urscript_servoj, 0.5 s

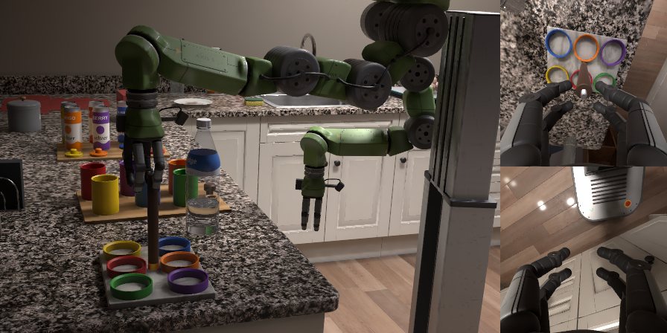R joints 1 -36 10 114 146 106 63, 245 -199 809, 0 0 -100, 12 99 0, 40, tips 18 -28 147, 18 28 146, -18 28 146, -18 -28 146. L joints 24 46 42 16 48 -131 -40, 626 440 1112, 0 0 -100, -44 90 0, 33, tips 18 24 146, 18 -25 146, -18 -24 147, -18 24 146. Torso joints 825. Base. Camera 388 1614 1471, 3 -96 -26, -100 -3 3
servoj([0.0089, -0.6311, 0.1743, 1.9902, 2.5522, 1.8513, 1.0981]) # right
rq_move(175) # right
set_thumb([0.018, -0.028, 0.147]) # right
set_index([0.018, 0.028, 0.146]) # right
set_middle([-0.018, 0.028, 0.146]) # right
set_ring([-0.018, -0.028, 0.146]) # right
servoj([0.4172, 0.8094, 0.7283, 0.2812, 0.8364, -2.2944, -0.6957]) # left
rq_move(188) # left
set_thumb([0.018, 0.024, 0.146]) # left
set_index([0.018, -0.025, 0.146]) # left
set_middle([-0.018, -0.024, 0.147]) # left
set_ring([-0.018, 0.024, 0.146]) # left
set_torso([0.825])
set_base([0.000, 0.000, 0.0000])

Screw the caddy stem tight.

servoj([0.0087, -0.6262, 0.1683, 1.9855, 2.5557, 1.8438, 1.1020]) # right
rq_move(174) # right
servoj([0.4442, 0.7304, 0.8214, 0.2823, 0.8575, -2.3244, 0.4310]) # left
rq_move(187) # left
set_torso([0.827])
set_base([0.000, 0.000, 0.0001])
